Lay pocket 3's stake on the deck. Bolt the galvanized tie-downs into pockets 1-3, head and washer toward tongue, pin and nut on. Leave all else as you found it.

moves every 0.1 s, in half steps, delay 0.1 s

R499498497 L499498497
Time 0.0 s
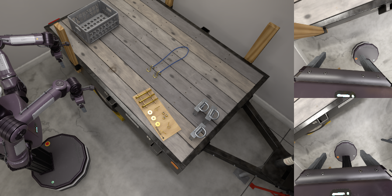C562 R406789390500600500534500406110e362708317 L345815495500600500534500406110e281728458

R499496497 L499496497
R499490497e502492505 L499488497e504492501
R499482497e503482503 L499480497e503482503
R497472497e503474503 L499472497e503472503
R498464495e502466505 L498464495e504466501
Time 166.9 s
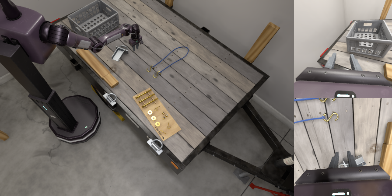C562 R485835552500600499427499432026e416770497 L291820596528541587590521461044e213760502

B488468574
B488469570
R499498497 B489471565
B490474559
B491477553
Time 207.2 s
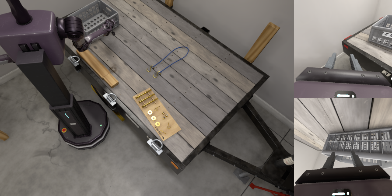C562 R424833622486568572409520464050e388775506 L262822557489541591598521502044e236759435

R541492527493554525500
R534494523493544521500e503484528
R526494516495532515500e507488522
R518496508497522509500
R510496501498512506500
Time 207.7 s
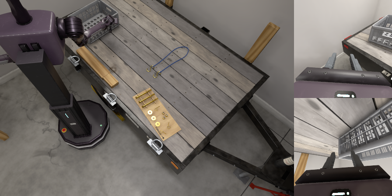C562 R432831628500571571400502498050e388772512 L262822557489541591598521502044e236759435

R504496499
hold
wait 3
R499500497 L503498499
L502498501
hold
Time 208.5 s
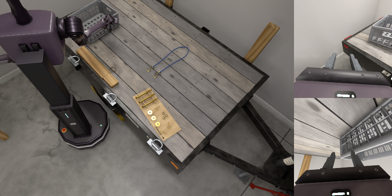C562 R432831628501571570400500502050e388771513 L262822557489541591598521502044e236759435

hold
hold
B499500498
B496502491
B491504481
B485507472
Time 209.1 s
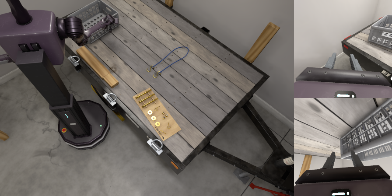C562 R434832627502571570400500503050e388771511 L263822558490541591598521501044e236759435

B481509463
B477511455
B473513447
B470515440
B468517434
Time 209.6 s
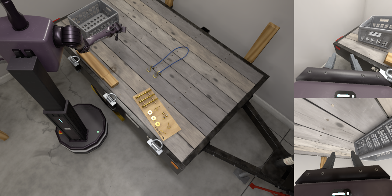C562 R457831599513571569402500518050e394771492 L277822557504541591597521486044e231759441

B466518430
B464519426
B462519423
B462520422
B462520422
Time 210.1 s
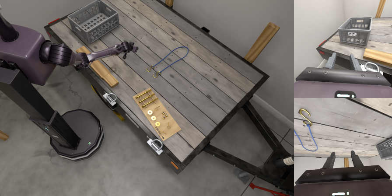C562 R486831543531571563410500544050e396771458 L302822552529541586589521460044e226759453

B462520423
L498500499 B463519425
B465518429
B467517433
B470515439
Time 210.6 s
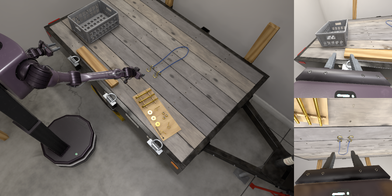C562 R499831476548571551427500569050e389771421 L326822539553541574574521436044e224759466

B473513445
B477511453
B481509461
B485507470
B490505479
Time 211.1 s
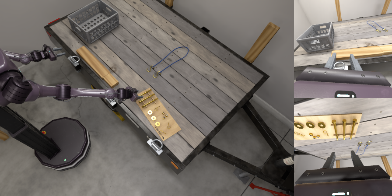C562 R496831427558571539444500583050e376771396 L340822525568541561558521422044e226759477

B495503489
hold
hold
hold
hold
